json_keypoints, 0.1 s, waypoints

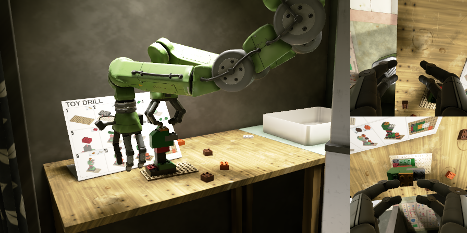R 464 83 177, -4 4 -100, -53 -85 -1, 31, tips 18 -23 130, 18 23 130, -18 22 131, -18 -22 131. L 421 301 120, 0 0 -100, 94 -35 0, 48, tips 18 31 146, 18 -32 147, -18 -32 147, -18 32 146. Base. Camera -233 901 427, 61 -77 -20, -79 -62 -4
{"right": {"points": [468.7, 78.4, 297.1, 476.8, 104.3, 177.5, 450.2, 61.2, 177.1], "thumb": [18.5, -23.2, 130.3], "index": [18.4, 23.4, 130.3], "middle": [-18.4, 22.4, 130.6], "ring": [-18.4, -22.4, 130.6]}, "left": {"points": [421.4, 300.7, 240.0, 452.6, 288.8, 119.9, 389.3, 312.3, 120.1], "thumb": [18.0, 31.4, 146.4], "index": [18.4, -32.1, 146.7], "middle": [-18.4, -31.6, 146.5], "ring": [-18.4, 31.6, 146.3]}, "base": [0.0, 0.0, 0.000]}

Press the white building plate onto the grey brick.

{"right": {"points": [460.2, 26.7, 301.1, 473.9, 49.6, 181.4, 439.5, 12.0, 181.1], "thumb": [18.5, -23.3, 130.8], "index": [18.4, 23.5, 130.4], "middle": [-18.4, 22.7, 130.8], "ring": [-18.4, -22.7, 130.7]}, "left": {"points": [421.0, 300.5, 240.7, 452.4, 288.7, 120.6, 388.7, 312.4, 120.8], "thumb": [18.0, 31.2, 146.3], "index": [18.4, -31.9, 146.8], "middle": [-18.4, -30.9, 146.2], "ring": [-18.4, 31.9, 146.3]}, "base": [1.2, 0.2, 0.001]}
